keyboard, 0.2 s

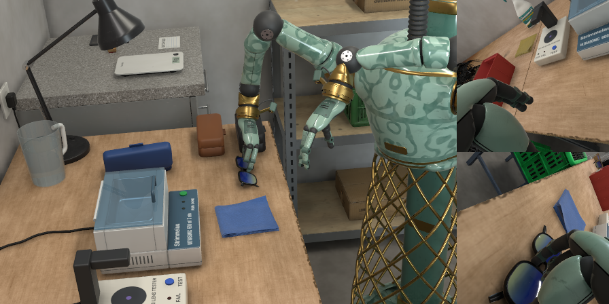R -5 849 1550, -25 97 3, 13 7 -99, 40, tips 13 3 104, 13 75 105, 5 36 63. L 144 649 1206, 0 100 0, 66 0 75, 81, tips 13 10 103, 18 -89 104, 3 -90 105. Camera 867, -3 47 88, 100 6 0

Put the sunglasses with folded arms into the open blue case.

R> x21 thumb 0 8 0 index 0 -10 0
